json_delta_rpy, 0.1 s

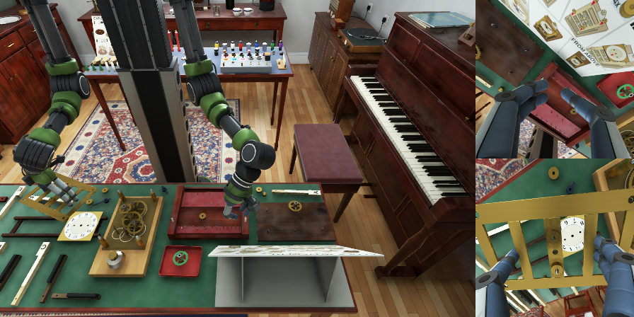R 446 -229 949, 0 0 -100, 40 92 0, 109, tips 0 -63 146, 12 63 147, -12 63 147. L 532 404 955, -2 4 -100, 57 -82 -4, 18, tips 0 18 145, 12 -18 147, -12 -17 147. Base. Camera 980 401 1655, -71 0 -71, 1 100 -1

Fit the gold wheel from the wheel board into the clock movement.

{"right": {"grip": 0.75}, "left": {"position": {"x": -9.9, "y": 21.6, "z": -0.3}, "rotation": {"roll": 0.0, "pitch": 0.0, "yaw": 1.8}}}
